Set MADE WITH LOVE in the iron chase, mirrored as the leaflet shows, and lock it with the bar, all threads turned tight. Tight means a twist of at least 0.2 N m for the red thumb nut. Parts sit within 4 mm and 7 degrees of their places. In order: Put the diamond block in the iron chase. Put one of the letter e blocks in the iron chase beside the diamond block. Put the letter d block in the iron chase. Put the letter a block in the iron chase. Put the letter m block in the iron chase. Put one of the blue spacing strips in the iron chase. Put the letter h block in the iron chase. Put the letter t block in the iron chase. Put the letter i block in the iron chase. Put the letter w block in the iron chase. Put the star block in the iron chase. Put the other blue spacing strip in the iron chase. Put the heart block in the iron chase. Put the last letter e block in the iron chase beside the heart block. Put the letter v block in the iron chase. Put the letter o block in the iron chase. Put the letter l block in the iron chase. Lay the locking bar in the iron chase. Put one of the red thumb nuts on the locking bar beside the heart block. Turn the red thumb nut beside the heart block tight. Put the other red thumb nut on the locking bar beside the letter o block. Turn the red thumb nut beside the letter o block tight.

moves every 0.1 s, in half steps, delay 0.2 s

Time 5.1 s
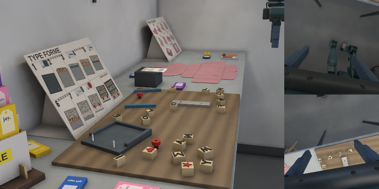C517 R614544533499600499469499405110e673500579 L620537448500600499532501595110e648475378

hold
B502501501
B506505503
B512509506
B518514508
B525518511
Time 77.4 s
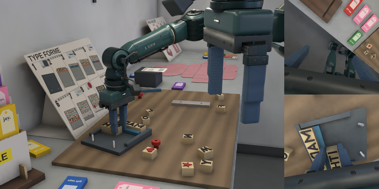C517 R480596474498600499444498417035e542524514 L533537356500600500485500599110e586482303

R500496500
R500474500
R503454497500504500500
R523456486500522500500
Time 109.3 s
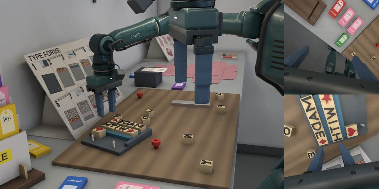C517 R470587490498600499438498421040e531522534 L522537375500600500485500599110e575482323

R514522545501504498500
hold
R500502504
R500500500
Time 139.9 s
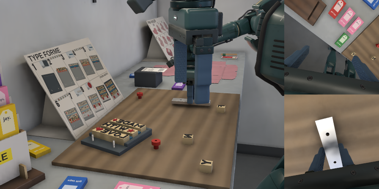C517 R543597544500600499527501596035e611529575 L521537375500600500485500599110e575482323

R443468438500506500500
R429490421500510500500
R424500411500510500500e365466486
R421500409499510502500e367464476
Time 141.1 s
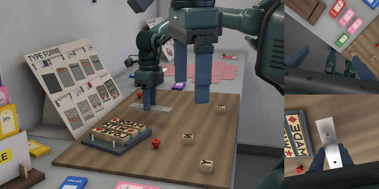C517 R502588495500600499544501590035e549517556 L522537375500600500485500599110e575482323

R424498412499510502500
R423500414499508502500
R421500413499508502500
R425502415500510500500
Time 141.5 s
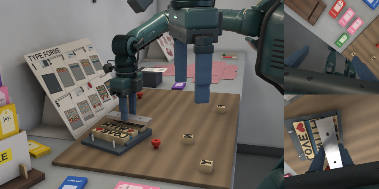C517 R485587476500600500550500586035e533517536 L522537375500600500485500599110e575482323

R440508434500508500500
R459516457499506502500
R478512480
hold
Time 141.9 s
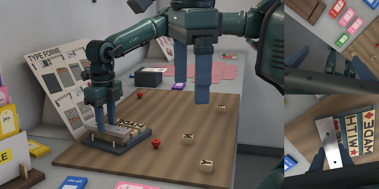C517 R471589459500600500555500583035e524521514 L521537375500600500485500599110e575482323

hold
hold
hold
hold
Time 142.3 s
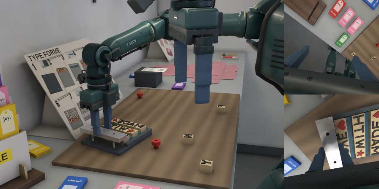C517 R470590458499600499556501583035e523522510 L522537375500600500485500599110e575482322

R497504501
R496508500500498500500
R497510501
R500508500
R500506500
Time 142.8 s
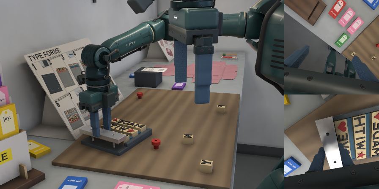C517 R469591458499600499555501583035e523523510 L522537375500600500485500599110e575482322

R500504500
R500504500
R500506500
hold
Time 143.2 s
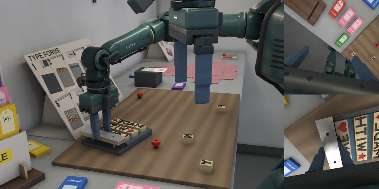C517 R469592458499600499555501583035e523524510 L522537375500600500485500599110e575482322

hold
R500498500
hold
R500500500500500500510
R500500500500500500507
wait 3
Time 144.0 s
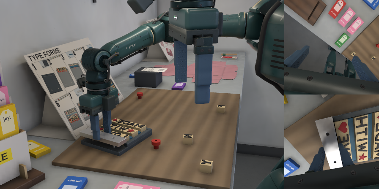C517 R469593458499600499555501583035e523524509 L522537375500600500485500599110e575482322

hold
R500498500
R500484500
R502470501500496500500
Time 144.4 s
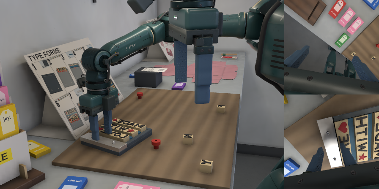C517 R469593458499600499555501583042e523524510 L522537375500600500485500599110e575482322

R513470499500478500500
R527480498500452500496
R539490499500422500500
R551496497500400500500
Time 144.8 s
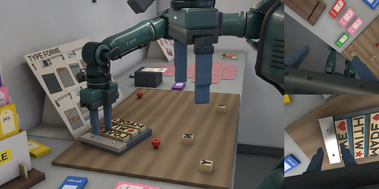C517 R470588458499600499550501587042e523522511 L522537375500600500485500599110e575482322

R558498496500392500500
R558498496500388500500
R557500498500388500500
R558500496501388498500
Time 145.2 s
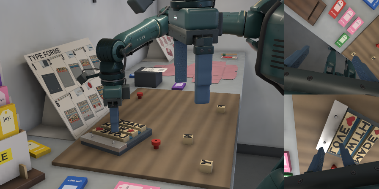C517 R481587457499600499484500599038e525520518 L522537375500600500485500599110e575482322

R558500496501390498500e509492521
R558498496500390500500
R559498498500388500500
R557500498501392498500
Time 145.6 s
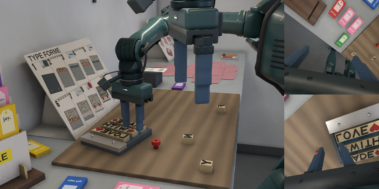C517 R493587457499600500416500555038e526519523 L522537375500600500485500599110e575482323

R545514497501414498500
R529522497500440500500
R515518500500468500500
hold
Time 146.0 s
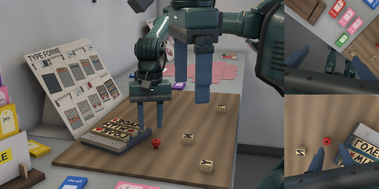C517 R505588456499600500402499483038e528520527 L522537375500600500485500599110e575483323

hold
R500500500
R500504500
R504520495
R506536492
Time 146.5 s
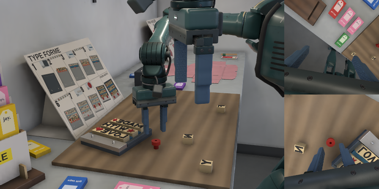C517 R507590456499600500405499469038e528521527 L522537375500600500485500599110e575483323

R505538493500498500500
R501530498
R500518500
R500510500500500500477
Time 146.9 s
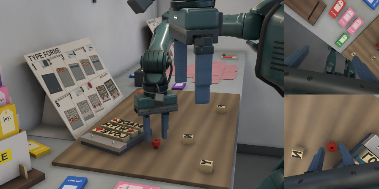C517 R508596455499600500405499468038e527524526 L522537375500600500485500599110e575483323

hold
hold
hold
R500494500
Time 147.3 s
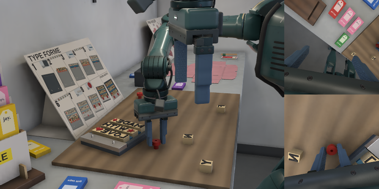C517 R508599455499600500405499468025e527526525 L522537375500600500485500599110e575483323

R500474500
R496452500500498500500
R476442505501478498500
R453446509501454498500
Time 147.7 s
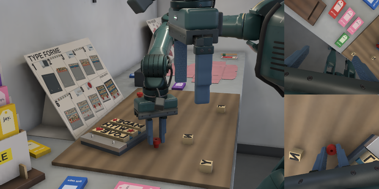C517 R508597455499600500405499468024e527524526 L522537375500600500485500599110e575483323

R427466513500430500500e497486492
R411484517500412500500e492496482
R403496521500404500500
R401502520500402500500
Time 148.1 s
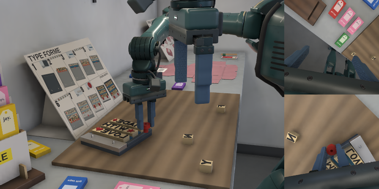C517 R498586457500600500419499441024e527520525 L522537375500600500485500599110e575482323

R402502518500402500500
R404502519500402500500
R411506517499410502500
R430514512499430502500
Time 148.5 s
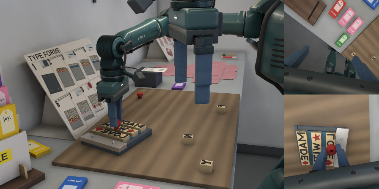C517 R477585461501600499478500402024e525522518 L522537375500600500485500599110e575481322

R453516509499452502500
R479510504502476501500
R493502501
hold
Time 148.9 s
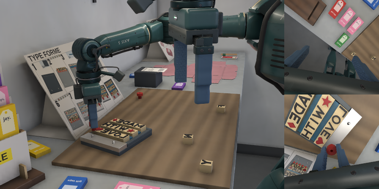C517 R462587463500600499530499405024e523526508 L522537375500600500485500599110e575481322

hold
R500506500499500502500
R500512500
R500514500
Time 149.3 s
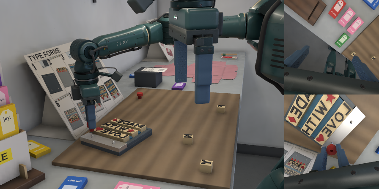C517 R461587464500600500533500406024e522526506 L522537375500600500485500599110e575481322

R501510498
R501508498
R500508500
R500508500
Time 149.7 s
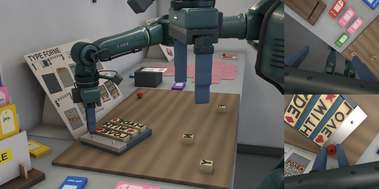C517 R461590464499600500533500406024e523527507 L522537375500600500485500599110e575481322

R500506500500504500500
R500504500500530500500
R500502500500562500500
R500502500500590500490
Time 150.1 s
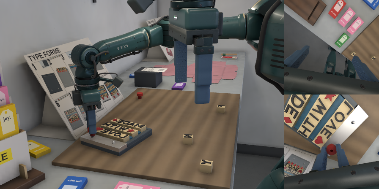C517 R461591463499600500532500405023e523528507 L522537375500600500485500599110e575481322

R500502500500606500500
R500502500500612500500
R500502500500614500500
R498502499500616500500
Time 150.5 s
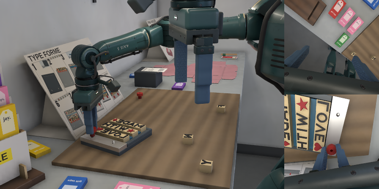C517 R461591463499600499472499404023e523528507 L522537375500600500485500599110e575481322

R498502499500616500500
R498502499500614500500
R498502499500616500500
R498502499500616500500e497494497
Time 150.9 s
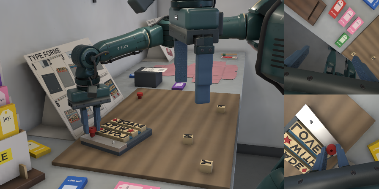C517 R461591464499600499409499458023e523528507 L522537375500600500485500599110e575481322

R498502499500616500500
R498502499500616500500
R498502499500616500500
R498502499500616500500
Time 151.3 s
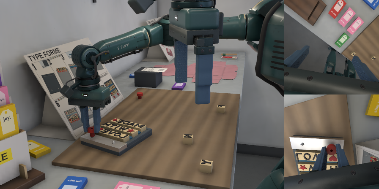C517 R461591464499600499408499540023e522527507 L522537375500600500485500599110e575482323

R498502499500616500500
R498502499501616498500
R497502501501616498500
R497502501500614500500
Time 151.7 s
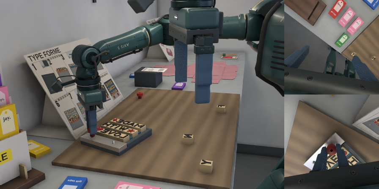C517 R461591463499600499470501596023e522526507 L522537375500600500485500599110e575482323

R497502501500614500500
R497502501500616500500e499490497
R499502502500616500500
R499502502500614500500
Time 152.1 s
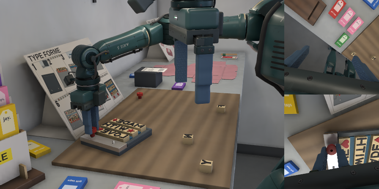C517 R461591463499600499553501585023e522526507 L522537375500600500485500599110e575482323

R499502502501614498500
R500502500501616498500
R500502500500614500500
R500502500501598498500
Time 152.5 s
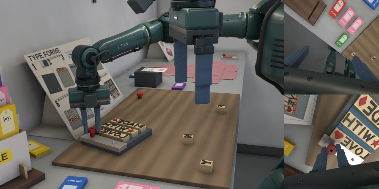C517 R461591463499600499599501516023e522524506 L522537375500600500485500599110e575482322

R500502500501580498500
R500502500500546500500
hold
hold
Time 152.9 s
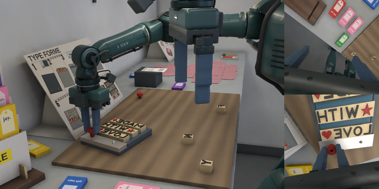C517 R461592463499600499584501446023e522524506 L522537375500600500485500599110e575482322

hold
R500502500500500500510
R500502500500500500509
hold
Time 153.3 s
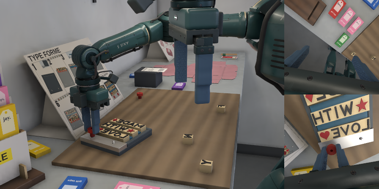C517 R461592463499600499581501441023e522523506 L522537375500600500485500599110e575482322

hold
R500498500500482500500
R500498500500448500500
R500498500500416500500
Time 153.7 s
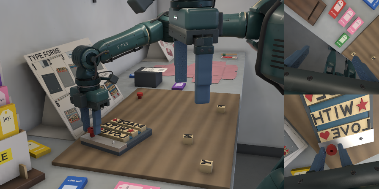C517 R461592463499600499581501442032e522524506 L522537375500600500485500599110e575482322

R500498500500396500500
R499500502500386500500
R499500502500382500500
R498500499500380500500
